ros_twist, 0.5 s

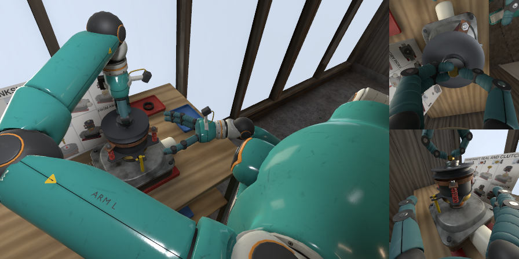R 421 16 216, 68 74 -5, 73 -68 -8, 126, tips 0 -81 143, 12 79 144, -12 79 144. L 500 102 281, -1 0 -100, -88 48 0, 12, tips 0 17 130, 12 -8 129, -12 -15 132. Base. Camera 72 326 708, 44 -55 -71, -74 -67 7

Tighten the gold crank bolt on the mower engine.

right_twist: {linear: {x: 0.000, y: 0.000, z: 0.000}, angular: {x: 0.00, y: 0.00, z: 0.00}}
right_gripper: {position: 0.126}
right_thumb: {thumb_x: 0.000, thumb_y: 0.000, thumb_z: 0.000}
right_index: {index_x: 0.000, index_y: 0.000, index_z: 0.000}
right_middle: {middle_x: 0.000, middle_y: 0.000, middle_z: 0.000}
left_twist: {linear: {x: 0.001, y: 0.000, z: -0.001}, angular: {x: 0.02, y: 0.01, z: 2.01}}
left_gripper: {position: 0.028}
left_thumb: {thumb_x: 0.000, thumb_y: 0.008, thumb_z: 0.000}
left_index: {index_x: 0.000, index_y: -0.023, index_z: 0.003}
left_middle: {middle_x: 0.000, middle_y: -0.011, middle_z: -0.002}
cmd_vel: {linear: {x: 0.000, y: 0.000}, angular: {z: 0.000}}
